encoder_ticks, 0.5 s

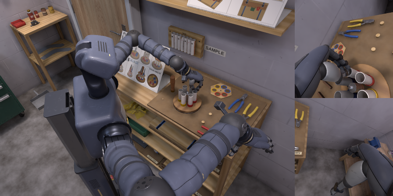R joints -11 126 19 115 100 -49 42, 503 -329 305, 0 0 -100, 100 0 0, 96, tips 15 -12 123, 21 106 124, 4 106 125, -13 107 122, -28 104 102. L joints 94 53 -100 115 56 -62 64, 550 178 132, 2 -1 -100, -99 17 -2, 0, tips 15 -40 125, 23 -49 124, 6 -49 124, -10 -41 61, -21 -40 55. Torso joints 713. Base. Camera 113 -656 1004, 13 70 -70, 96 -27 -9
1918,3486,2259,3351,3189,1489,2526,96,15,-12,123,21,106,124,4,106,125,-13,107,122,-28,104,102,3119,2646,905,3355,2680,1348,2772,0,15,-40,125,23,-49,124,6,-49,124,-10,-41,61,-21,-40,55,713,0,0,2048

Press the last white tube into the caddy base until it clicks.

1916,3487,2259,3350,3189,1490,2525,96,15,-12,123,21,106,124,4,106,125,-13,107,122,-28,104,102,3155,2641,910,3331,2744,1341,2722,15,15,-32,124,24,-62,125,6,-62,126,-10,-40,66,-22,-40,59,714,0,0,2048
